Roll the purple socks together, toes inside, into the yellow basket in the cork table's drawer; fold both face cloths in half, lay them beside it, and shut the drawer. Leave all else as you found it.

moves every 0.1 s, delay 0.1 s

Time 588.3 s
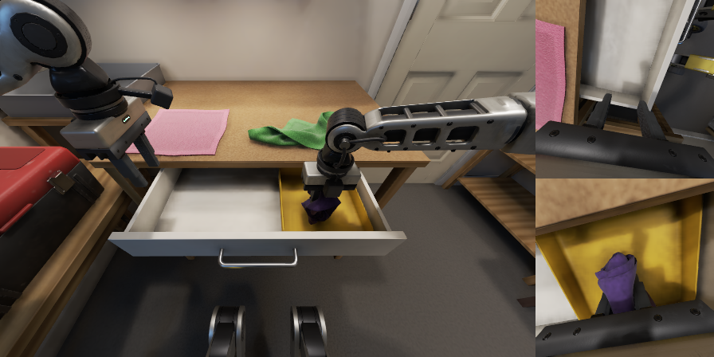C547 R535600319500600500600500503023e599526295 L439564313500600500502500400045e383528274 E500547

R512512500 L456497529
R504504500500500500540 L458497527
R500500500501500500535 L474498517
L491499506
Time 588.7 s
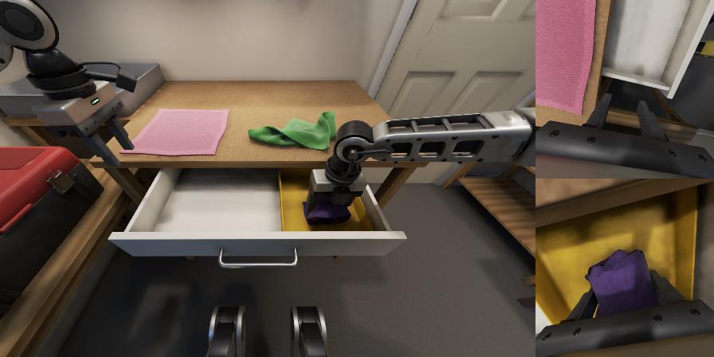C547 R539604319500600500600500503090e603529293 L421563325500600500503500400045e381529269 E500547

hold
hold
hold
hold
hold
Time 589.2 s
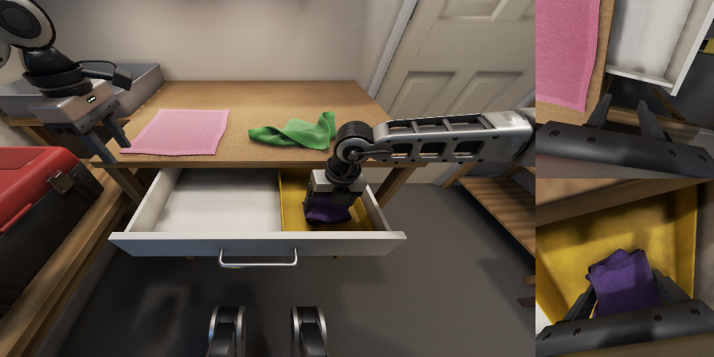C547 R539604319500600500600500503090e603529293 L420563325500600500502500400045e380529269 E500547

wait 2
R500477500 L490501514500501500500
R500453500 L480502528e507496510
R500442500e503474494 L476502534500501500500
R499445500e500472495 L476501535500502500500
